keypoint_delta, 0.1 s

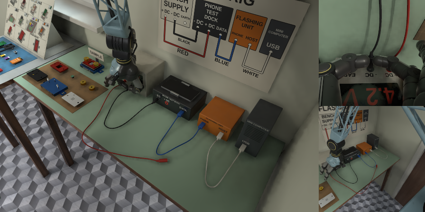R -120 643 775, 0 97 23, -85 -12 51, 4, tips 0 -16 158, 30 95 176, 0 11 161, -30 94 176. Camera 676, 2 69 72, 100 -3 0

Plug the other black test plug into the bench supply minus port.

R503499505497500503504501498t500509494i500500500m500486491r500500500
